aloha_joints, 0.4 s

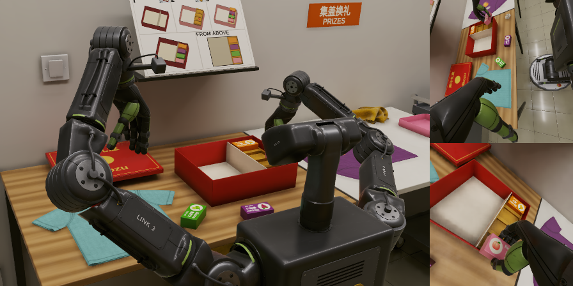R joints 106 43 -73 73 86 -104 30, 532 -284 140, -34 4 -94, 94 1 -34, 43, tips 15 17 125, 21 75 126, 4 75 125, -12 74 121, -28 71 109. L joints 160 47 -111 79 137 -116 -15, 306 290 325, -24 33 -91, -52 75 41, 96, tips 15 12 123, 21 -106 124, 4 -106 125, -13 -107 122, -28 -104 102. Torso joints 242. Base. Camera -628 614 731, 80 -46 -37, -48 -87 4
[2.787, 0.822, -1.944, 1.383, 2.397, -2.026, -0.253, 1.00, 0.015, 0.012, 0.123, 0.021, -0.106, 0.124, 0.004, -0.106, 0.125, -0.013, -0.107, 0.122, -0.028, -0.104, 0.102, 1.842, 0.759, -1.266, 1.270, 1.496, -1.818, 0.516, 0.44, 0.015, 0.017, 0.125, 0.021, 0.075, 0.126, 0.004, 0.075, 0.125, -0.012, 0.074, 0.121, -0.028, 0.071, 0.109, 0.242, 0.000, 0.000, 0.000]

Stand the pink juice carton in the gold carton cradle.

[2.788, 0.823, -1.944, 1.384, 2.398, -2.027, -0.252, 1.00, 0.015, 0.012, 0.123, 0.021, -0.106, 0.124, 0.004, -0.106, 0.125, -0.013, -0.107, 0.122, -0.028, -0.104, 0.102, 1.801, 0.736, -1.273, 1.208, 1.469, -1.774, 0.482, 0.29, 0.015, 0.025, 0.123, 0.021, 0.071, 0.125, 0.004, 0.072, 0.125, -0.012, 0.073, 0.121, -0.028, 0.070, 0.109, 0.242, 0.000, 0.000, 0.000]
